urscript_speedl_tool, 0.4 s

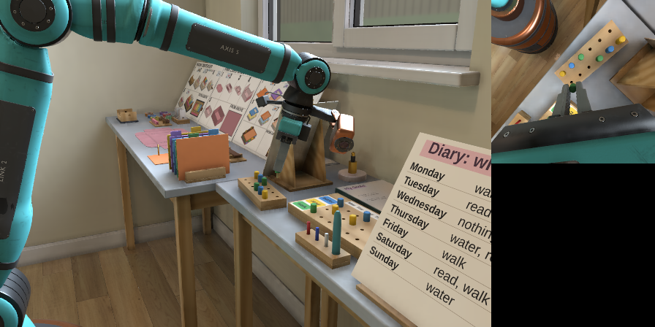R 75 300 1007, -27 96 6, 19 0 98, 12. Camera 404, 0 28 96, 100 2 0

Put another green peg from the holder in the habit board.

speedl(in_tool([-0.134, -0.179, -0.069, 0.08, 0.00, -0.27]), a=5)
rq_move(254)
